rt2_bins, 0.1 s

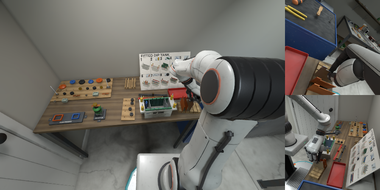R 506 -183 116, -1 -5 -100, -17 -98 5, 0, tips 21 58 176, 23 74 178, 9 62 101, -14 57 89, -30 56 81. Base. Camera 20 156 710, 66 0 -75, 1 -100 0

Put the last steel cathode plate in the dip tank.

0 128 128 129 128 128 128 255 128 128 128 128 128 128 128 128 128 128 128 127 128 128 128 128 128 128
